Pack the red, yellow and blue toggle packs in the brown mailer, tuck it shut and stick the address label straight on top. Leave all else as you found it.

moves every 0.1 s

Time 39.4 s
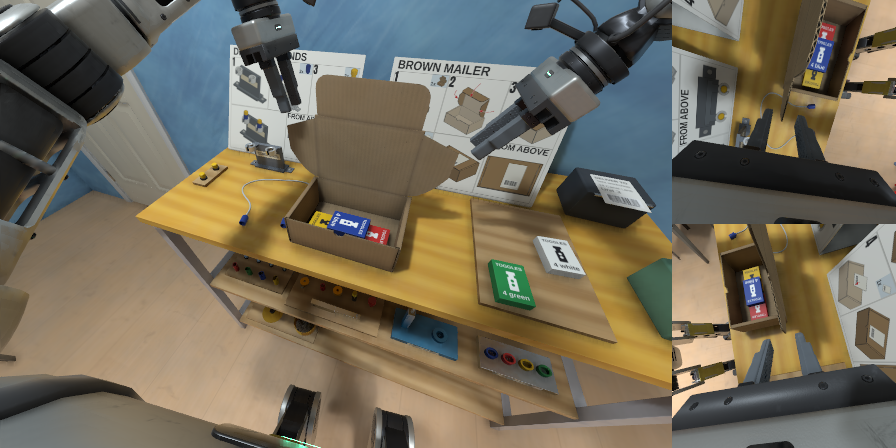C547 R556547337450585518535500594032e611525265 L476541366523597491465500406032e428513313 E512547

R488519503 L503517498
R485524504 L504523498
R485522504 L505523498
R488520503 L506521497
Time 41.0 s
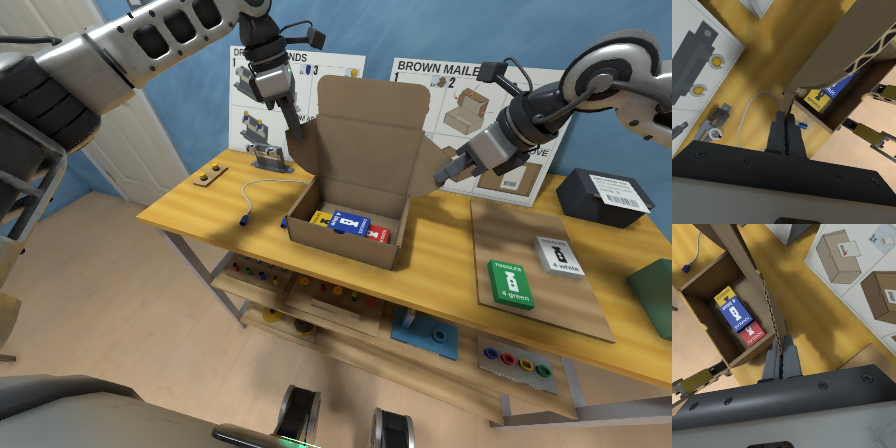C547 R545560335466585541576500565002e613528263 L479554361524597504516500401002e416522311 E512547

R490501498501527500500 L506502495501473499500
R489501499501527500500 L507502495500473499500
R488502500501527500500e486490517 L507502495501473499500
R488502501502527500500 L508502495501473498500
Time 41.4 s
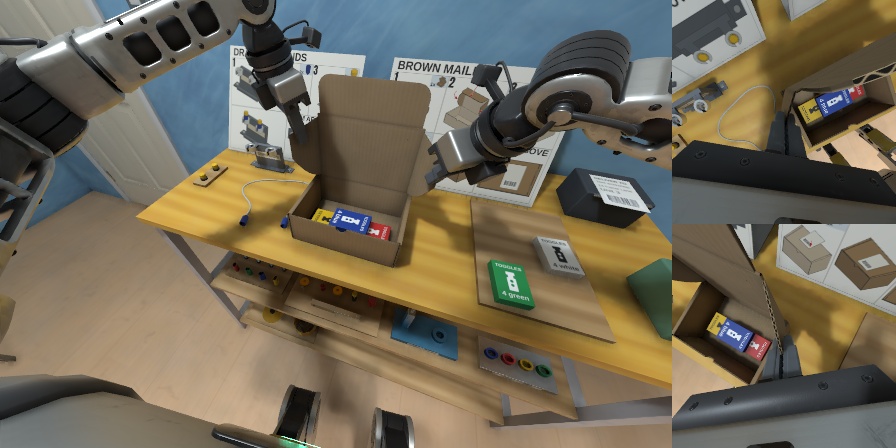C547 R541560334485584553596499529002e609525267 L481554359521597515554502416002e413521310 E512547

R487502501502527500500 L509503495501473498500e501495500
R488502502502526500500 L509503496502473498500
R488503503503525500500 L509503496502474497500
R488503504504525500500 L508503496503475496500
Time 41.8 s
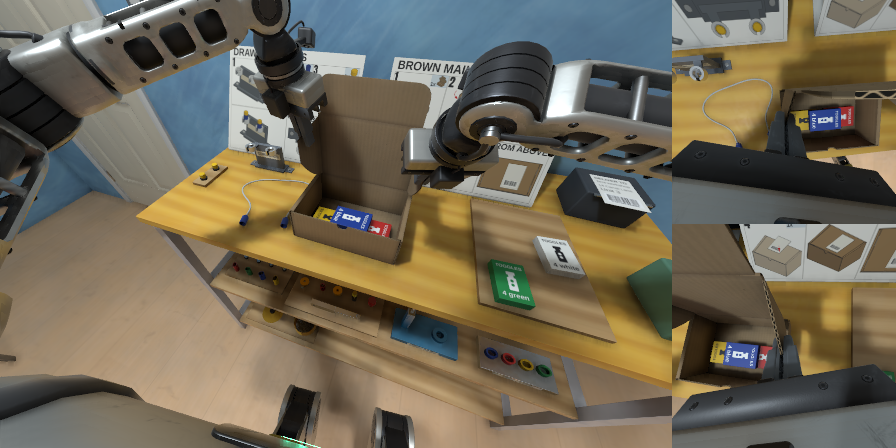C547 R536561335507581558599499490002e599523277 L484554357516595526582502443002e414520310 E512547

R489504504505523500500 L508504496504476496500
R490506502508518500500 L506506495507481495500
R493508500511513498500 L504507494510487494500
R495510498513506496500 L500509493513494494500
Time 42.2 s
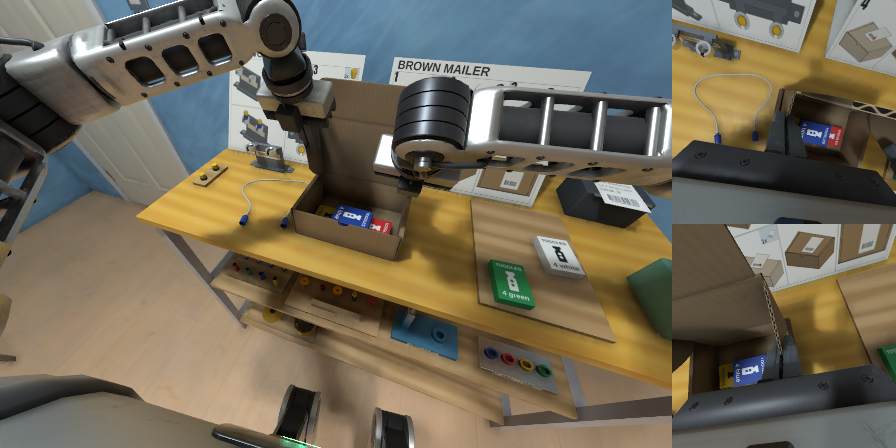C547 R532563335525573563593501462002e588523284 L486556355513591540595500469002e412521309 E512547

R497511497514500494500e492499504 L498511493515500494500
R499512496515497494500e495493502 L497512492515503495500
R499511496514497494500e493490503 L497512493514503496500
R499510496512497494500e490489504 L498511493513503496500
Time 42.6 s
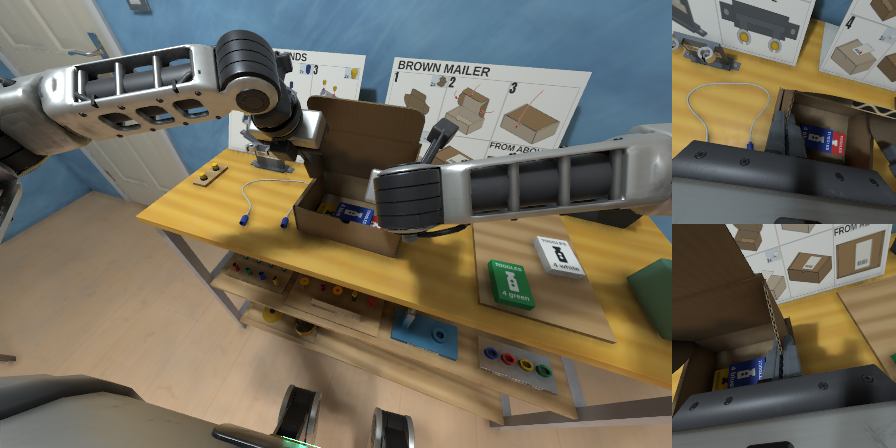C547 R532567333530554578593501464002e585522285 L485560352521578560595499467002e403526304 E512547

R499509497510498495500e487490505 L498509494510502497500
R499505498e492493503 L500506496505501498500
R499502499501499500500 L501503498501501500500
R499501500
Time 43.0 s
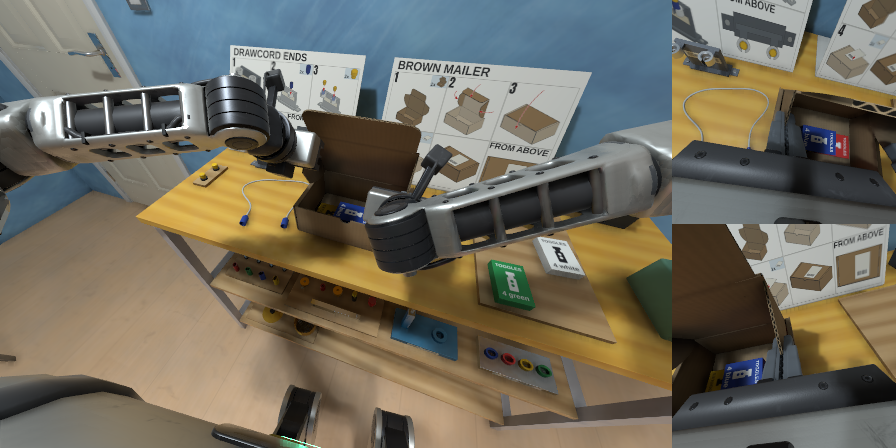C547 R532569332531545584594500465002e582519287 L484562350524570567594500466002e399528302 E512547

hold
L501502500499500500516
L500502500
L498501501
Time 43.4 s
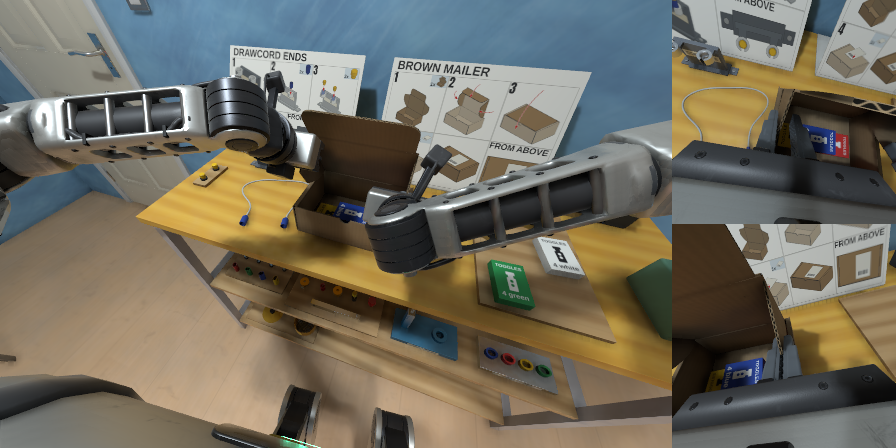C547 R531569333531545584594500466002e582519287 L484563350524571567594500466018e399529302 E512547

hold
L498498499
L495489492
L490480485
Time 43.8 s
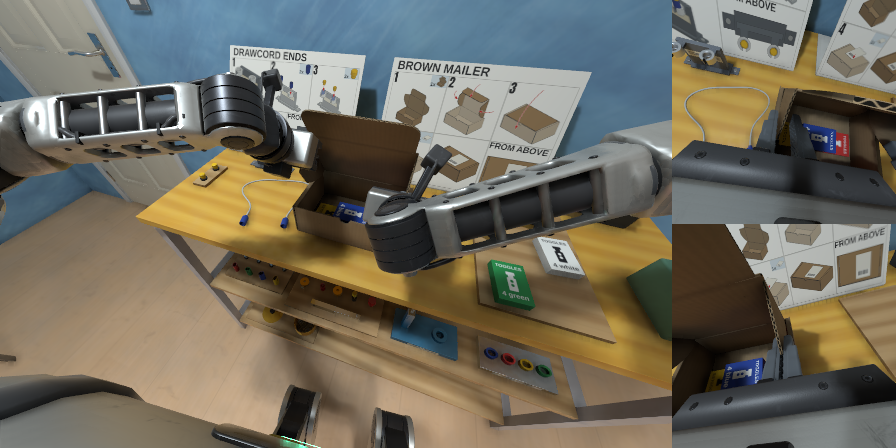C547 R531569332531545584594500466002e582519287 L483561349524571566594500466018e398528301 E512547

L479474488500501501500
R500501500500500500500 L471473496500503502507
L475476505499510506500
L484480511498517511510
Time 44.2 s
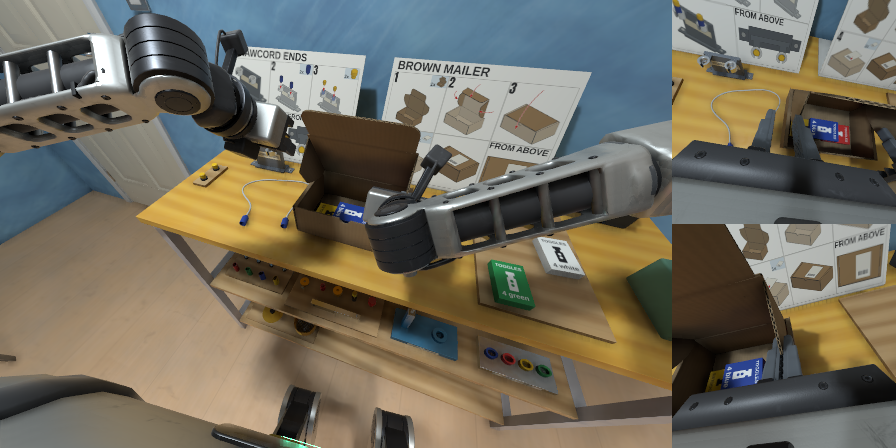C547 R532569333531545584594500466002e582519287 L473550346526572564591504459025e390524293 E512547

L495483514498523515500e502486500
L503484513497527517510e511486509
L506484513497530519500e518487515
L507485513498530519510
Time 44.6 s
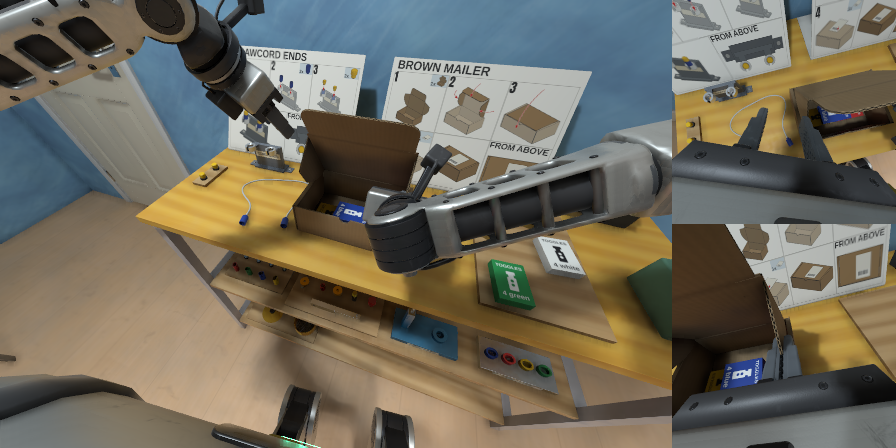C547 R531569332531545584594500466002e582519287 L473543352529581550566521428045e393518296 E512547

L506485512498530519500
L505485512498530519510
L505485513497530519500
L505485513498529519509
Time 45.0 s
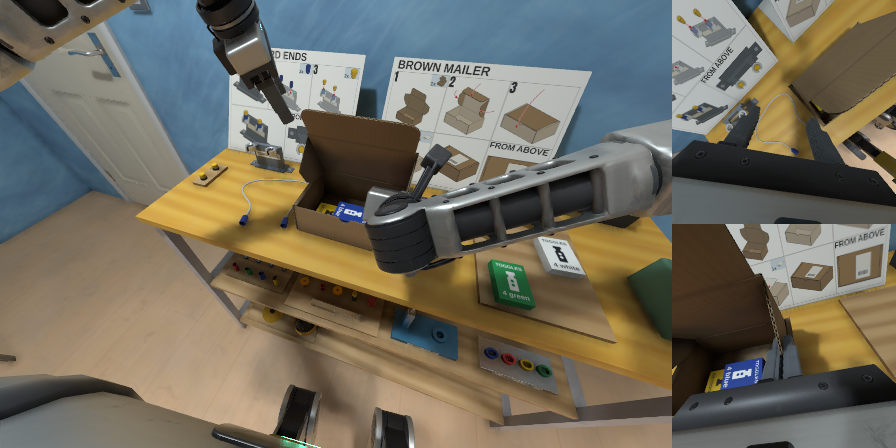C547 R531569332531545584594500466002e582519287 L475536357524591534521530407065e404513303 E512547

L506485512498529519500
L507486511498527518505
L515489507498522514500e534483509
L524492501499516510500
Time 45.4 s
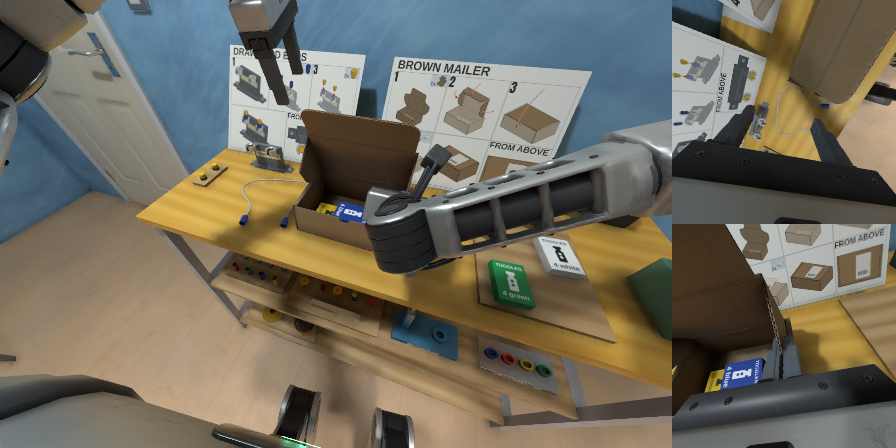C547 R531569332531545584594500466002e582519287 L479530361512596524477526406079e419506309 E512547

L534496494500510506500
L542500490500504503500
L547502487
L546503486
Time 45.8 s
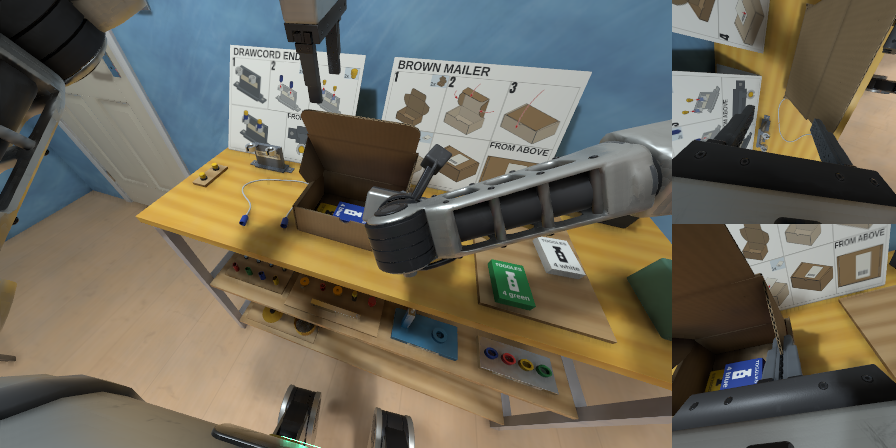C547 R531569332531545584594500466002e582519287 L496529358508597522467524409079e434503312 E512547

L536506484e522496501
L523509482499500500500
L509514481496500501500
L499520481493500503500
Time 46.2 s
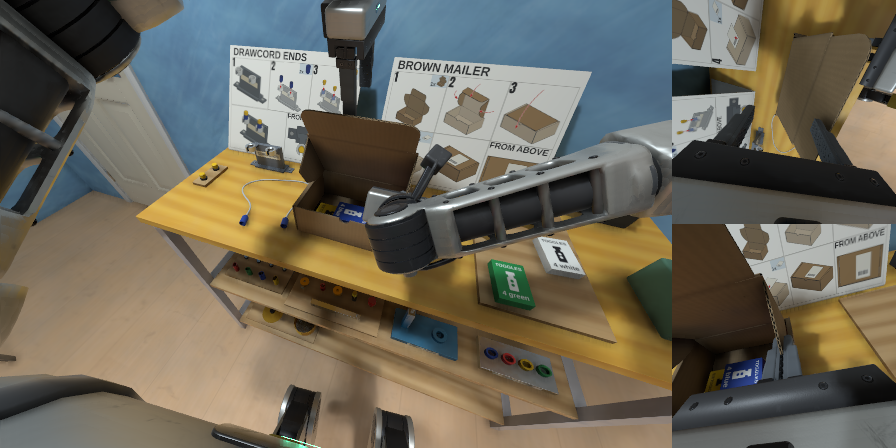C547 R531569333531545584594500466002e582519287 L507533350507598520467521408079e440503312 E512547

L495524484491500503500
L495528488490501503500
L497532493490500503500
L499533497490500504487
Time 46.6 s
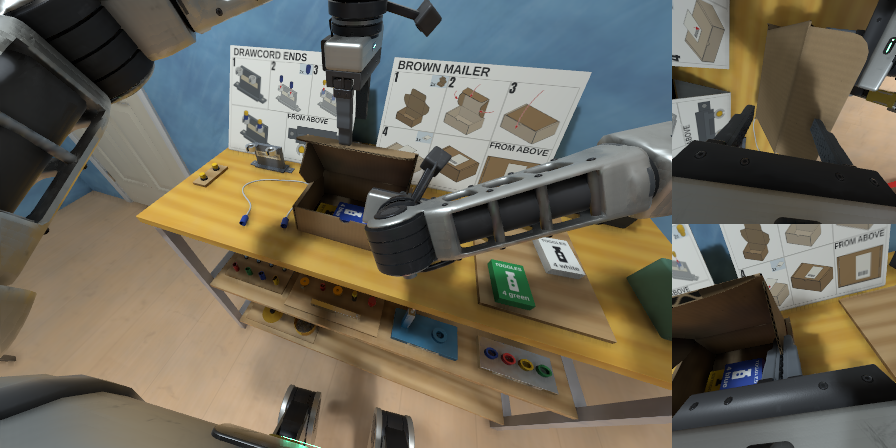C547 R531569333531544584594500466002e582519287 L505544344502600506466506406080e440508314 E512547

L500531501491500504500
L501528503491500503488
L500521502492500503500
L500513500494500502500
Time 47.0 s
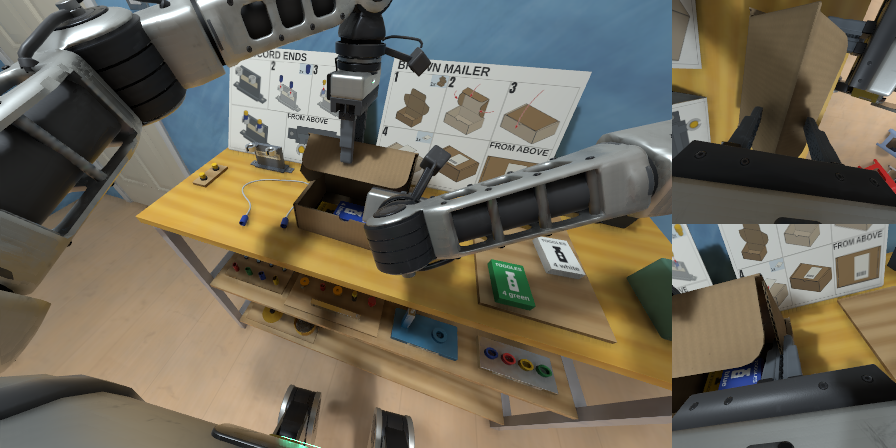C547 R532569333532544584594499465002e581519287 L505554344497600491466491407059e445514315 E512547

L499507500
hold
hold
hold
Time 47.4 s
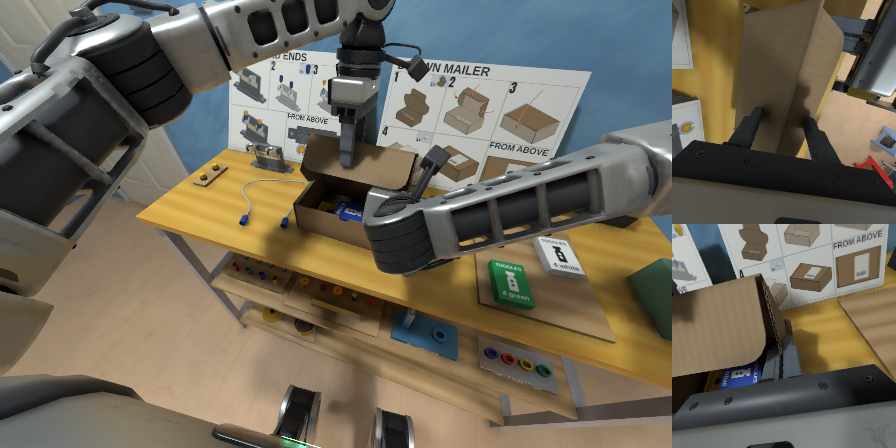C547 R532569333532544584594499465002e581519287 L505555344496599489466488407059e445515315 E512547

R500500500499499501516e500495499
R501500499e502492498
R502501499e502495499 Le499497499
R501502498499500501500e502498499
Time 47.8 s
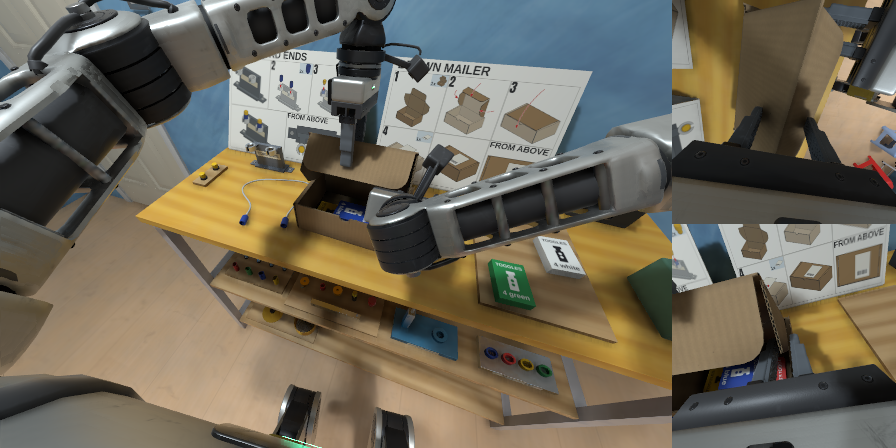C547 R532570332531545584594500466018e582517287 L505555344496599489466488407059e445514315 E512547

R497504491494500503500e500494499
R496507482488501504500e503494498
R506505478485506505500 L500502501
R518502479484510504500 L499504501503500500496
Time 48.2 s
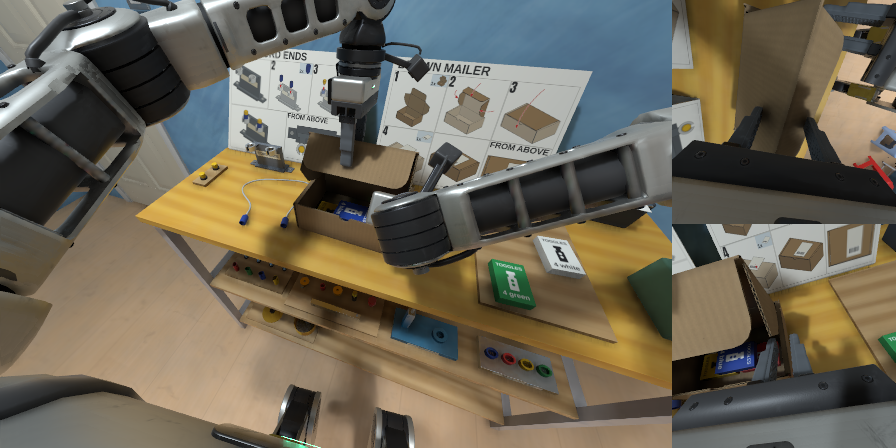C547 R533571325532561573592499461018e583515285 L505555344496599489466489407057e445514315 E512547

R527497487485505498500 L499507500509500498500
R531493495486496491504 L498511498514500495495
R531490502485487485500 L497514496517500493497
R530490507485480482503 L496515495519500493497
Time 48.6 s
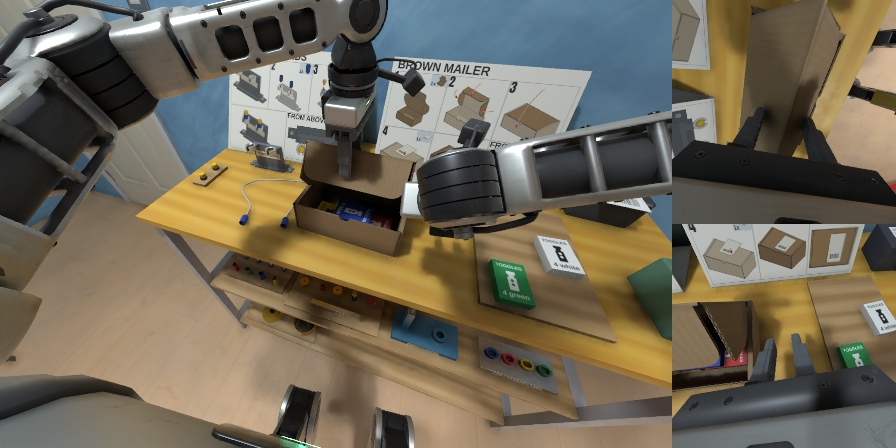C547 R546568323536570562593477472024e593511279 L504559342504599510466511407051e436515315 E512547

R529489509485476480500 L496516494520500493500
R529489508485475480503e519481477 L496517493519499493500
R529489508484475480500 L497518494519500493500
R530489508485476480500 L497519494519500493500
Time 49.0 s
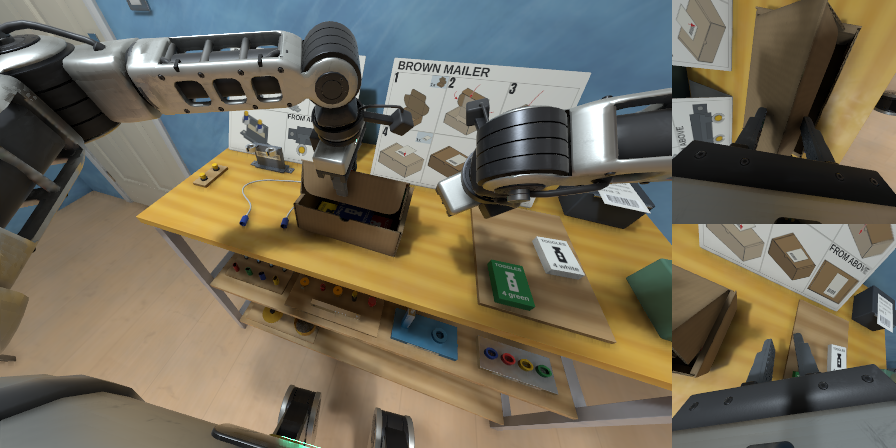C547 R559564327535574558585449514027e602504269 L503566339514591538469541414049e425518313 E512547

R530490508485476480500 L497519494517500494500
R530490508486476480503 L497517494513500495506
R534490507487478482500 L498512494503500499500
R538491505489481485500 L498506494492500503512
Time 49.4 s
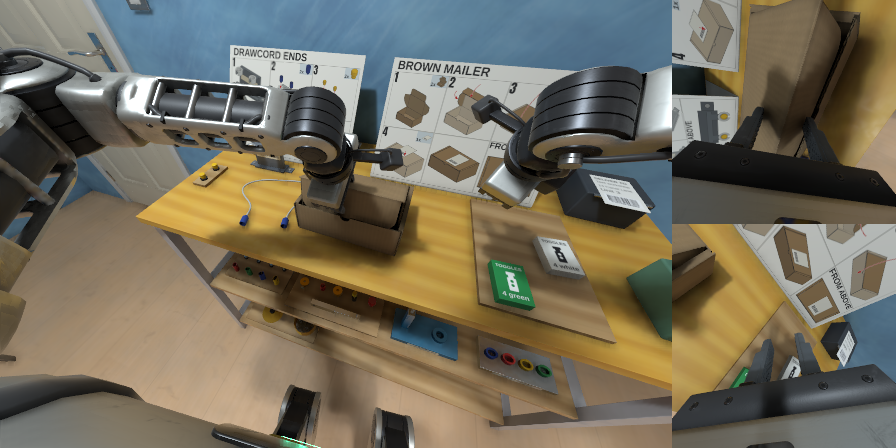C547 R573559329536575555557435550030e609501260 L502572336518585549471552420062e420522312 E512547

R543493504492484489500 L498503493485500505500
R546495503494487492500e521506467 L497504492482500506500e507495502
R551496501497490495500e520509464 L497509491482500507500
R554497500498492497500 L497514492482500507495
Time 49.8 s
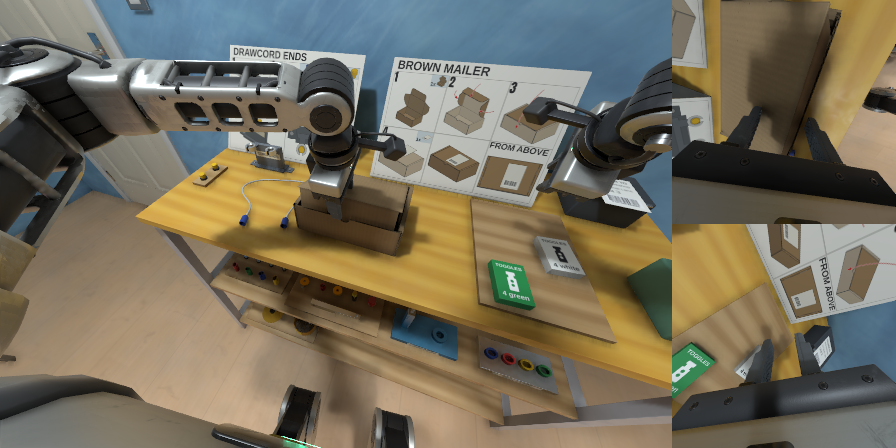C547 R594557330534576556540434564030e618503246 L501574333510596527467528410060e423521313 E512547

R557498499499494499500 L498517493482500507500
R558498499500494500500 L498516496483500506500
R558498499500494500500 L499510498488500504500
R557499499500495499500 L499502500
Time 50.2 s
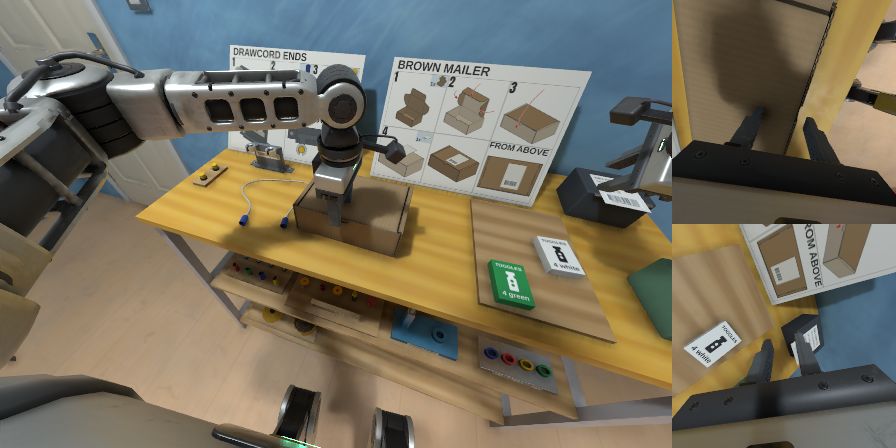C547 R619556330529576558535435568030e624512231 L500579332503600506466507406057e428524315 E512547

R554502499500496499500 L499486501498500501500
R550507500500496500500 L497471503499500500491
R545513501501497500500 L491465509500500500500
R539519502 L482469516500500501483
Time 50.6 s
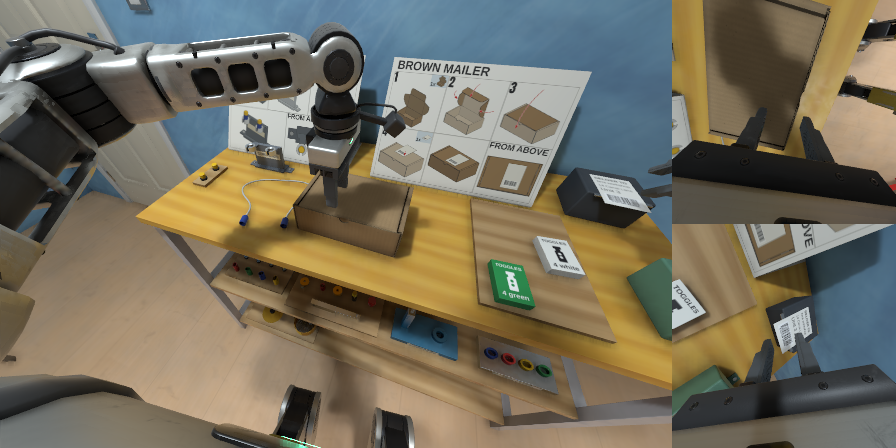C547 R639561330526575560531434569030e626517225 L497567334502600505466506406034e427520314 E512547

R530522502500499499500 L472477525499500501500e486489495
R523522502 L464484533498500501482e482493494
R513513501 L458489537497500501500e482498494
L457491538498500501486e486498495
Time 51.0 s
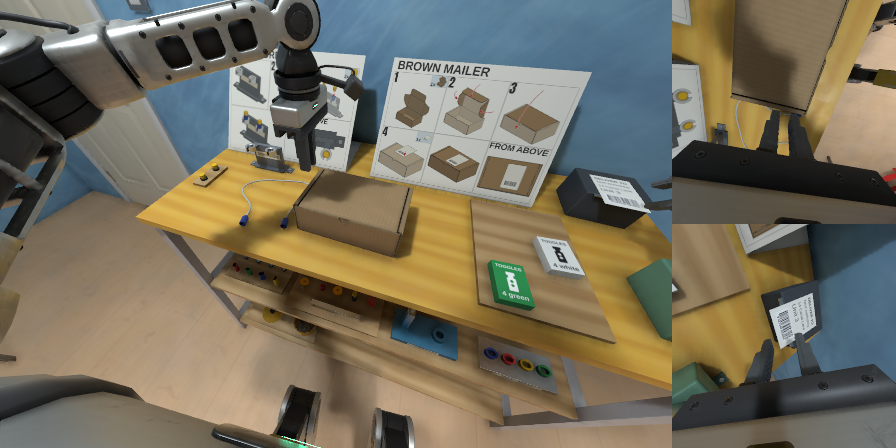C547 R648568331526575560530434569030e626519226 L481561348501600502465502406000e420517312 E512547

L460492535498500501500e489498495
R500500500 L467493530
L481496517
L493498506
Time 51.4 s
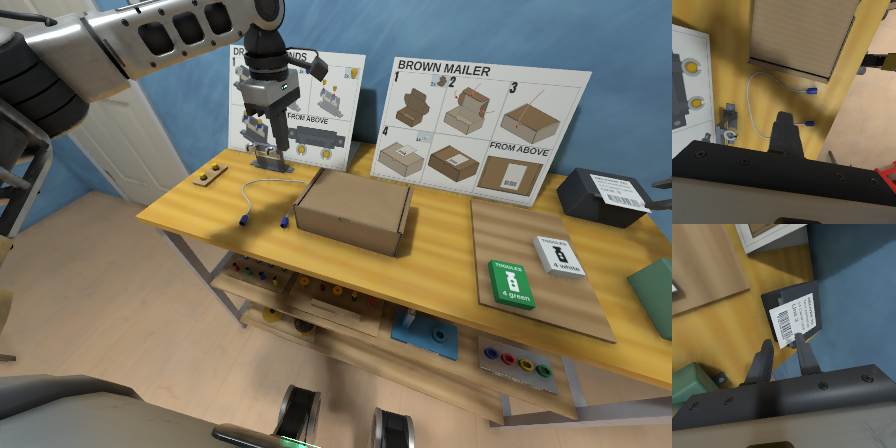C547 R648568331527575560530434569030e626519226 L470558358500600500465500406000e417516311 E512547

hold
L500500500500499500500
hold
R500502501
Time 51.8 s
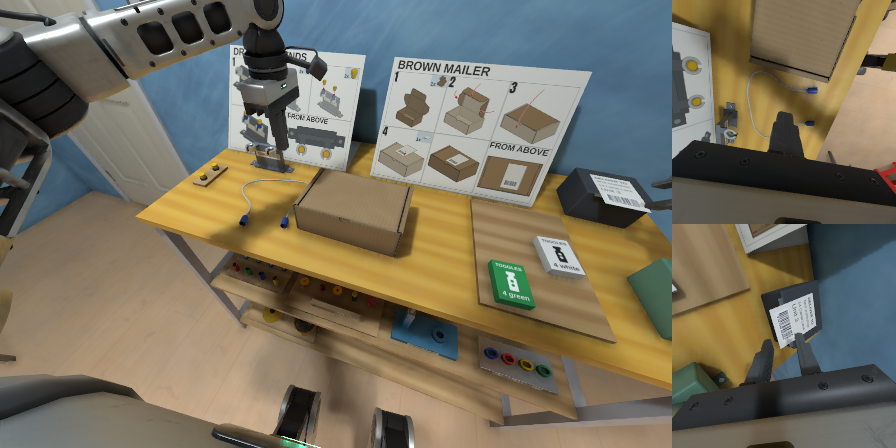C547 R648568331527575560530434569030e626519226 L470558358500600500466500406000e417516311 E512547

R502510506
R505518512
R506521515
R506519514
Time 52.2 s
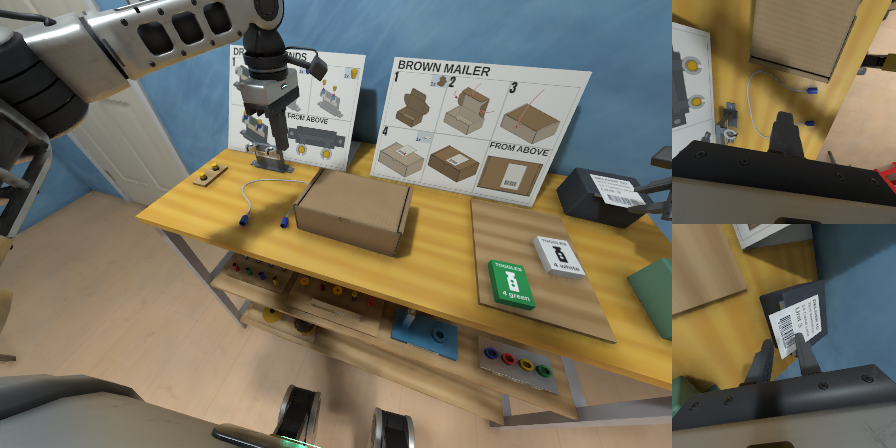C547 R650575335526576560530434569030e625519232 L470558358500600500466500406000e417516311 E512547

R506515512
R505511510
R502504506
R501497502500500500495
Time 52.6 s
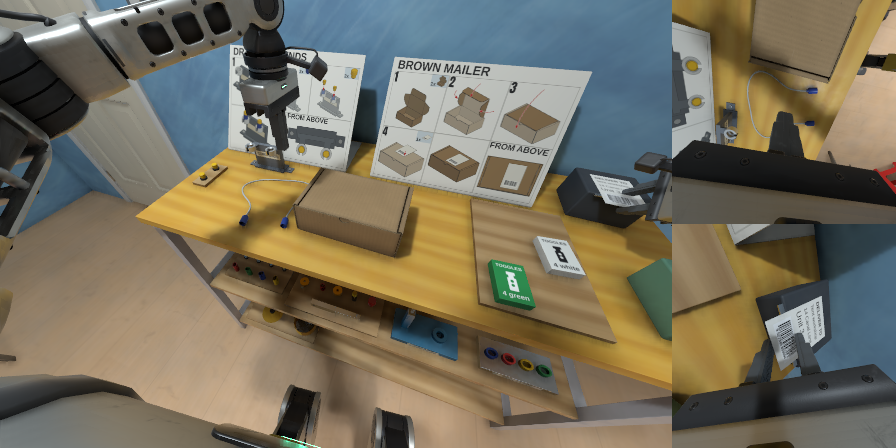C547 R651579339526575560530434569030e624520237 L470558358500600500466500406000e417516311 E512547

R501492501
R501490501500500500496
R500491502
R500492501500500500478
